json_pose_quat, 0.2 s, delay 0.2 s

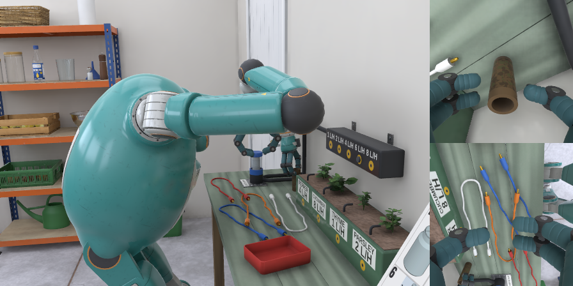R 320 -105 226, 7 5 -100, -99 9 -7, 24, tips 0 -21 129, 12 20 131, -12 20 131. L 527 219 65, 15 -12 -98, 59 81 -1, 46, tips 0 33 131, 12 -29 130, -12 -31 131. Base. Camera 86 -1211 497, 10 97 -20, 99 -11 -3
{"right": {"position": [0.320, -0.105, 0.226], "rotation": [0.042, -0.675, 0.736, -0.006], "gripper": 0.024, "thumb": [0.000, -0.021, 0.129], "index": [0.012, 0.020, 0.131], "middle": [-0.012, 0.020, 0.131]}, "left": {"position": [0.527, 0.219, 0.065], "rotation": [0.093, 0.310, 0.946, -0.035], "gripper": 0.046, "thumb": [0.000, 0.033, 0.131], "index": [0.012, -0.029, 0.130], "middle": [-0.012, -0.031, 0.131]}, "base": [0.000, 0.000, 0.000]}

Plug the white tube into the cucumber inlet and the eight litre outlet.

{"right": {"thumb": [0.000, -0.022, 0.129]}, "left": {"position": [0.526, 0.219, 0.072], "gripper": 0.048, "thumb": [0.000, 0.033, 0.130], "index": [0.012, -0.031, 0.130], "middle": [-0.012, -0.032, 0.130]}}
